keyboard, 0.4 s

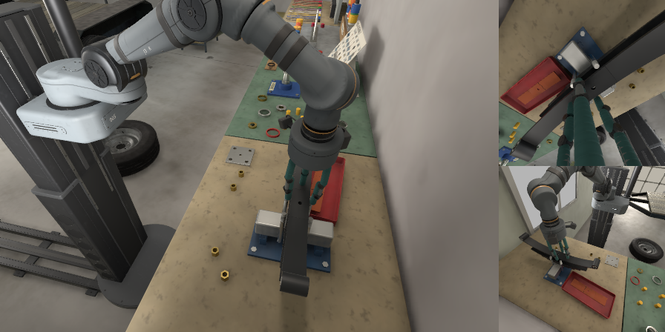R 136 486 437, 2 99 12, -22 12 -97, 53. Base. Camera 669, 1 68 73, 100 -2 0

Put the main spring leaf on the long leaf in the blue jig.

> f10 x9
